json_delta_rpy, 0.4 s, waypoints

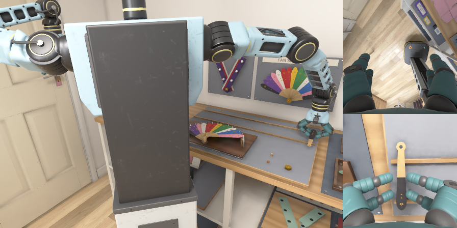R 163 -729 813, 0 1 -100, 72 69 1, 20, tips 19 -18 109, 19 18 109, -19 19 109, -19 -19 109. L 363 305 1165, 0 0 -100, 0 -100 0, 112, tips 19 66 131, 19 -66 131, -19 -66 131, -19 66 131. Base. Camera -574 8 1322, 91 -13 -40, -16 -99 -5

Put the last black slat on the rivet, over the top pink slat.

{"right": {"position": {"x": -0.7, "y": -0.2, "z": -2.5}, "rotation": {"roll": -0.6, "pitch": 0.2, "yaw": 0.3}, "thumb": {"thumb_x": 0.0, "thumb_y": 0.0, "thumb_z": -0.1}, "index": {"index_x": 0.0, "index_y": -0.5, "index_z": -0.1}, "middle": {"middle_x": 0.0, "middle_y": 0.1, "middle_z": -0.1}, "ring": {"ring_x": 0.0, "ring_y": -0.5, "ring_z": -0.2}}, "left": {"position": {"x": -1.0, "y": 0.8, "z": 0.0}, "rotation": {"roll": -0.1, "pitch": 0.0, "yaw": 0.0}}, "base": {"forward": 0.0, "left": 0.1, "turn_left": 0.0}}
